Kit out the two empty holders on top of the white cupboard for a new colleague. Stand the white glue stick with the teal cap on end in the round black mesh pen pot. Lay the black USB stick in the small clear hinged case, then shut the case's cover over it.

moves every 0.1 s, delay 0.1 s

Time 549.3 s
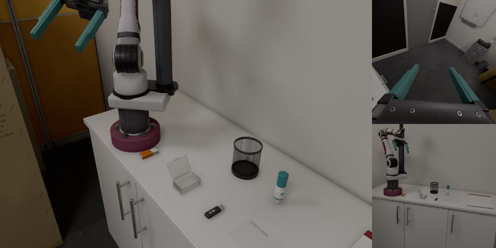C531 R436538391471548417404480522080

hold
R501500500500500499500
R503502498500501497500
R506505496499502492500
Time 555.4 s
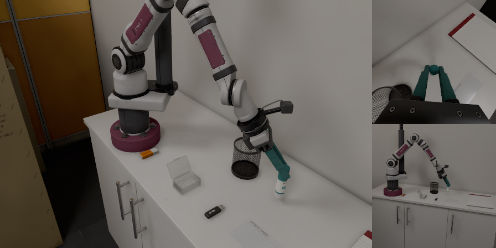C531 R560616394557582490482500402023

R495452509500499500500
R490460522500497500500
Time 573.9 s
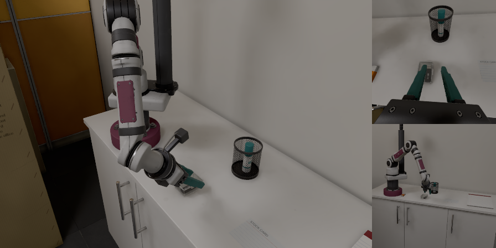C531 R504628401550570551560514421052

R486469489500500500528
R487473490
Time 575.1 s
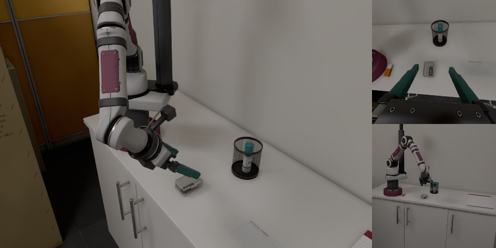C531 R498614396550570551560514421080

hold
hold
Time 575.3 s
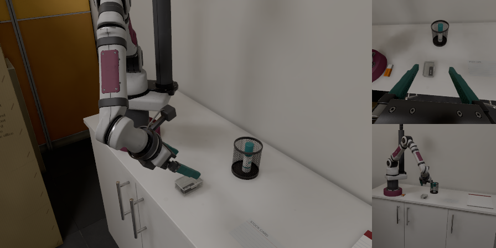C531 R498614396550570551560514421080

done
